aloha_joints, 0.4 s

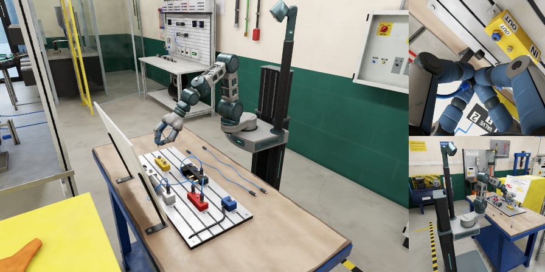R joints -17 3 1 123 8 16 -84, 679 121 134, 66 3 -75, -5 100 -1, 6, tips 0 -18 155, 10 0 151, 0 8 151, -16 0 155. Torso joints 537. Base. Camera 1053 1200 706, -45 -78 -43, -87 50 -1
[-0.305, 0.049, 0.010, 2.149, 0.148, 0.274, -1.461, 0.04, 0.000, -0.018, 0.155, 0.010, 0.000, 0.151, 0.000, 0.008, 0.151, -0.016, 0.000, 0.155, 0.537, 0.000, 0.000, 0.000]

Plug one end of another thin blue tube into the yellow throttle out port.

[-0.307, -0.032, 0.072, 2.071, 0.255, 0.371, -1.903, 0.00, 0.000, 0.013, 0.132, -0.026, 0.000, 0.118, 0.000, -0.027, 0.118, 0.028, -0.001, 0.115, 0.537, 0.000, 0.000, 0.000]
